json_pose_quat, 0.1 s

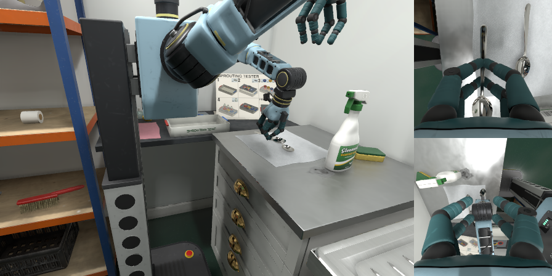R 406 -185 1301, 0 0 -100, -100 -4 0, 33, tips 19 -25 131, 19 25 131, -19 25 131, -19 -25 131. L 404 -39 985, -1 33 -94, 100 1 -1, 0, tips 19 5 131, 19 -6 131, -19 -5 129, -19 2 128. Base. Camera -34 -646 1254, 29 88 -38, 95 -30 3
{"right": {"position": [0.406, -0.185, 1.301], "rotation": [0.000, 0.720, -0.694, -0.002], "gripper": 0.033, "thumb": [0.019, -0.025, 0.131], "index": [0.019, 0.025, 0.131], "middle": [-0.019, 0.025, 0.131], "ring": [-0.019, -0.025, 0.131]}, "left": {"position": [0.404, -0.039, 0.985], "rotation": [0.122, -0.695, -0.699, -0.116], "gripper": 0.000, "thumb": [0.019, 0.005, 0.131], "index": [0.019, -0.006, 0.131], "middle": [-0.019, -0.005, 0.129], "ring": [-0.019, 0.002, 0.128]}, "base": [0.000, 0.000, 0.000]}

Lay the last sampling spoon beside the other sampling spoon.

{"right": {"position": [0.406, -0.185, 1.302], "rotation": [0.001, 0.720, -0.694, -0.001], "gripper": 0.034, "index": [0.019, 0.025, 0.132], "middle": [-0.019, 0.025, 0.132], "ring": [-0.019, -0.025, 0.132]}, "left": {"position": [0.469, 0.002, 0.984], "rotation": [0.148, -0.690, -0.694, -0.146], "thumb": [0.019, -0.003, 0.127], "index": [0.019, 0.008, 0.125], "middle": [-0.019, 0.002, 0.126], "ring": [-0.019, -0.005, 0.125]}}
